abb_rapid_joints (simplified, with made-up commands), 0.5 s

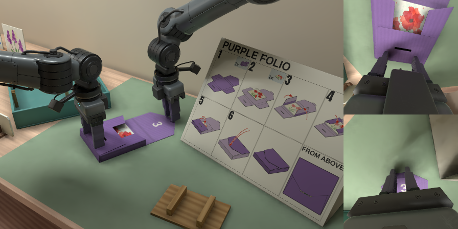R joints 53 30 -105 88 -55 -38 2, 367 -166 800, 10 -8 -99, -64 -77 0, 24. L joints -10 11 -66 99 44 -83 -18, 175 -5 816, 0 0 -100, -64 -77 0, 64. Torso joints 580. Base. Camera -506 -443 1393, 80 25 -54, 31 -95 0
T_ROB_R: MoveAbsJ [53.3,30.1,-104.6,88.5,-54.6,-38.0,2.4], v10, fine, tool0;
T_ROB_R: g_MoveTo 24.3;
T_ROB_L: MoveAbsJ [-9.8,10.8,-66.1,99.1,44.5,-83.4,-17.7], v10, fine, tool0;
T_ROB_L: g_MoveTo 64.1;
Set_torso [580.4];
Set_base [0.0,0.0,0.0];

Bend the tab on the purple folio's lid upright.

T_ROB_R: MoveAbsJ [53.6,31.4,-103.0,86.7,-54.6,-30.5,-0.7], v20, fine, tool0;
T_ROB_R: g_MoveTo 24.2;
T_ROB_L: MoveAbsJ [-10.9,10.3,-64.9,98.1,43.6,-81.9,-18.3], v10, fine, tool0;
T_ROB_L: g_MoveTo 64.0;
